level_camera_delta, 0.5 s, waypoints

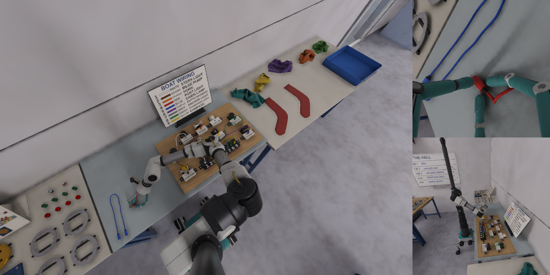R -446 1097 113, -54 70 -47, 53 71 46, 22, tips 0 -19 200, 15 6 199, -16 6 199. Base. Camera 1100, 0 89 46, 100 0 0

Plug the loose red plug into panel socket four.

R500503499500500500483t500506500i491499500m510500500 B500500500
